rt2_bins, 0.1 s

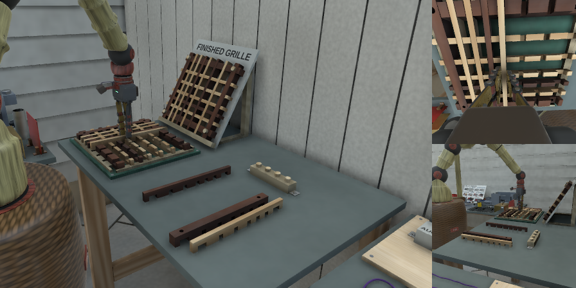R 339 564 914, 0 -1 -100, 37 -93 1, 12. Base. Camera 277 -703 1386, 28 88 -39, 96 -29 2

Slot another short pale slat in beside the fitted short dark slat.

0 130 123 129 128 127 128 205 128 128 128
